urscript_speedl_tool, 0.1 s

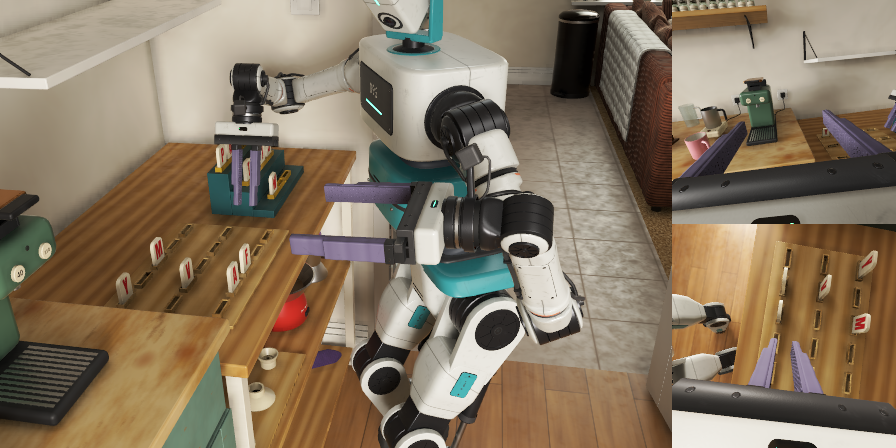R -215 623 1363, -7 94 -33, -98 0 20, 24. L -35 394 803, -95 7 29, 29 -5 96, 128. Base. Camera 760, -1 45 89, 100 3 0

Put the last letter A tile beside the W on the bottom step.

speedl(in_tool([0.211, -0.026, 0.105, 0.00, 0.00, 0.00]), a=5) # right
rq_move(208) # right
speedl(in_tool([0.000, 0.000, 0.000, 0.00, 0.00, 0.00]), a=5) # left
rq_move(0) # left
set_base([0.000, 0.000, 0.00])
